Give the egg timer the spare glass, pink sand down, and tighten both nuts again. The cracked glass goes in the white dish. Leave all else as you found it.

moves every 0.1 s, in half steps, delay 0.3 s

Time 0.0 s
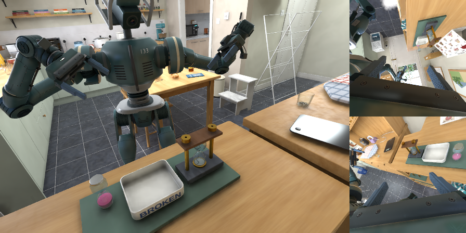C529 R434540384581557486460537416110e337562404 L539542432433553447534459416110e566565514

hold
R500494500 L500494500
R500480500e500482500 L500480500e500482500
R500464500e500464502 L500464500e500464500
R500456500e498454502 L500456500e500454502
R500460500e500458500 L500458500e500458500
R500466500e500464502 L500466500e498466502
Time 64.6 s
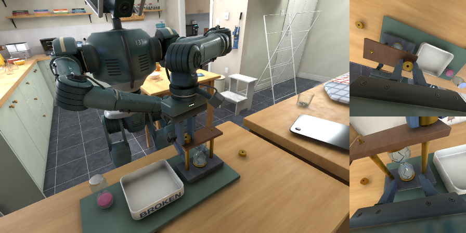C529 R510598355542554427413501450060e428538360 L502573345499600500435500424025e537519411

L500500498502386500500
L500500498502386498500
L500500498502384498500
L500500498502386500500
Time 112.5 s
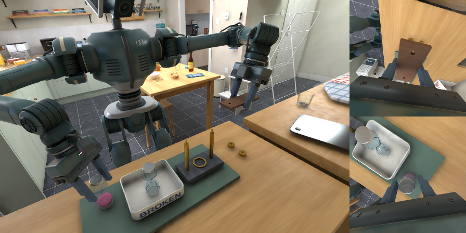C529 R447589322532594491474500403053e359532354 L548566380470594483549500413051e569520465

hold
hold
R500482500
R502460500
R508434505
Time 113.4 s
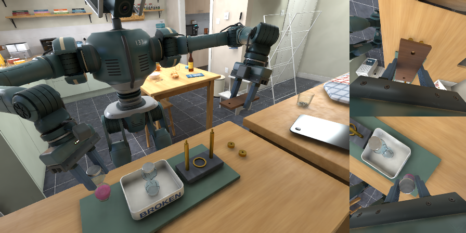C529 R449576323532594491474500403039e360528354 L548566380470594483549500413051e569520464

R601484574500490500500
R599490574500492500500
R601490574500490498500
R603492575500490498500
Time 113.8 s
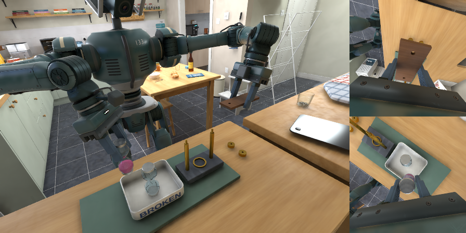C529 R465570336532594493480500402039e371524351 L548566380470594483549500413051e569520464

R602492568500490500500
R609492551500492500500
R614498525500494498500
R604512486500496498500
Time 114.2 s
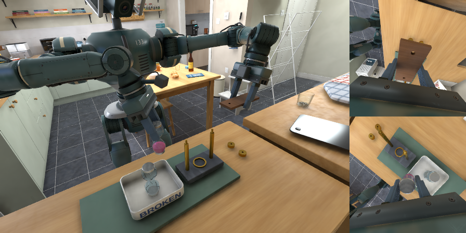C529 R489568353532595496488500401039e396522349 L548566380470594483549500413051e569520464

R587528458
R554546461
R522558480
R503550492
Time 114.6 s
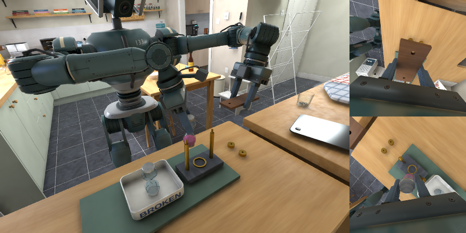C529 R511570353533594497491500400039e418523355 L548566380470594483549500413051e569520465

R498534496
R498518500
R498506500
hold
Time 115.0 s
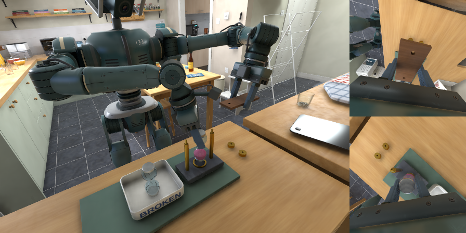C529 R514580351533594497491500400039e420529356 L548566380470594483549500413051e569520464

hold
hold
hold
hold
R500502500
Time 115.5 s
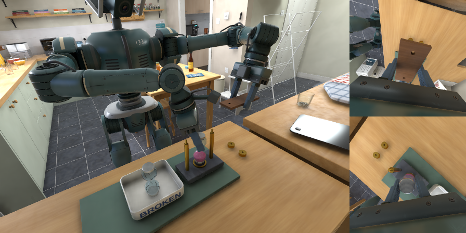C529 R514581351533594497491500400039e420529355 L548566380470594483549500413051e569520465

R500506500
R500510500
R500510500
R500510500
R500510500
R500510500
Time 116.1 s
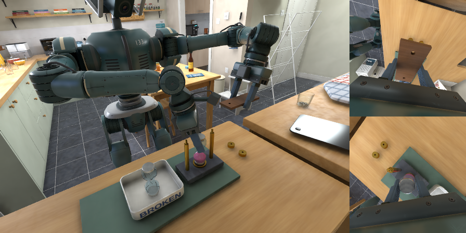C529 R514582351533594497491500400039e420530355 L548566380470594483549500413051e569520465

R500510500
R500500500
hold
hold
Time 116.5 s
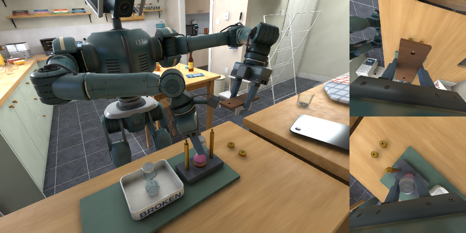C529 R514584351534594497491500400039e420531355 L548566380470594483549500413051e569520465

hold
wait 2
R500500500500500500515
hold
hold
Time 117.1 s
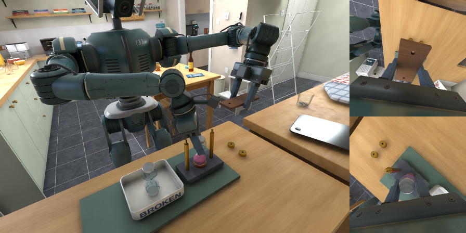C529 R514584351533594497491500400039e420531355 L548566380470594483549500413051e569520465

hold
hold
R500488500
R500472500
R500450500
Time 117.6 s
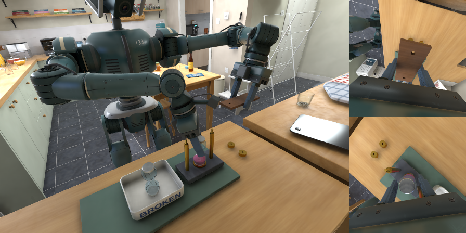C529 R514584351533594497491500400054e420531355 L548566380470594483549500413051e569520465

R500434500
R491426507494516495500
R478428518485536490500
R456456536477548484500
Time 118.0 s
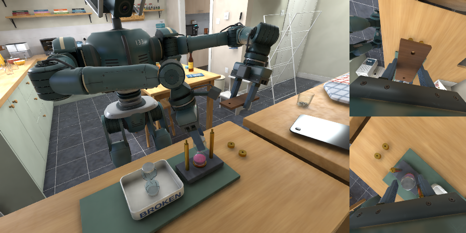C529 R514574351533594497491500400054e420526355 L548566380470594483549500413051e569520465

R440492554476552480503
R438530562476554476500
R446556561477554472511
R469576547477552466500 L491500493
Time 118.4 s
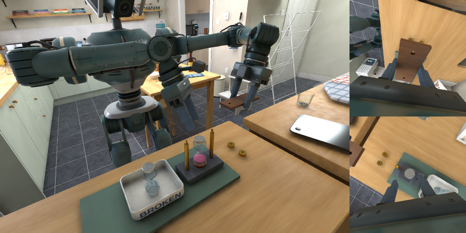C529 R505565358539588472460489409054e411516353 L548566380470594483549500413051e569520465

R502588524479548464515 L476500482
R521586506481542466500 L455500463
R526572497483534468500 L435500447
R523552494488524475500e542550522 L416500435
